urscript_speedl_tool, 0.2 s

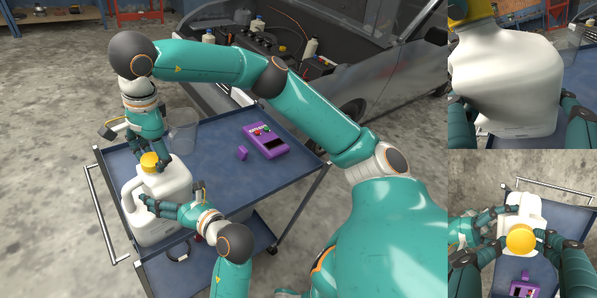R -120 406 359, 1 100 0, -74 0 67, 37, tips 0 -31 145, 12 24 147, -12 23 147. L -77 522 350, -62 39 69, 79 28 55, 115, tips 0 64 148, 12 -76 143, -12 -60 148. Camera 676, 7 70 71, 99 -10 0

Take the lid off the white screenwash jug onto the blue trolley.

speedl(in_tool([0.001, -0.002, 0.000, -0.01, 0.01, -2.00]), a=5) # right
rq_move(209) # right
set_thumb([0.000, 0.000, 0.000]) # right
set_index([0.000, 0.000, 0.000]) # right
set_middle([0.000, 0.000, 0.000]) # right
speedl(in_tool([0.000, 0.000, 0.000, 0.00, 0.00, 0.00]), a=5) # left
rq_move(54) # left
set_thumb([0.000, 0.000, 0.000]) # left
set_index([0.000, 0.000, 0.000]) # left
set_middle([0.000, 0.000, 0.000]) # left
